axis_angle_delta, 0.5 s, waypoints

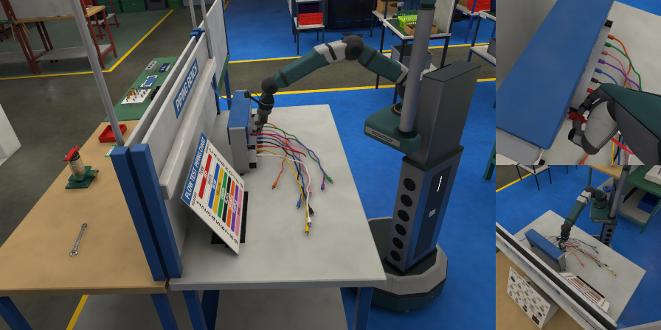R 374 623 167, -26 66 -71, 56 -49 -67, 1, tips 17 35 106, 18 57 108, 6 45 62. Base. Camera -842 1355 964, 72 -41 -55, -54 -84 -9

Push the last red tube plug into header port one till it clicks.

position: 0.8 1.2 0.1; rotation: 0.90 -0.01 -0.44 0.1; gripper: 0.0; thumb: 0.5 1.9 -1.1; index: 0.4 -1.8 -1.2; middle: 0.0 0.0 0.0
base: 0.0 0.0 0.0
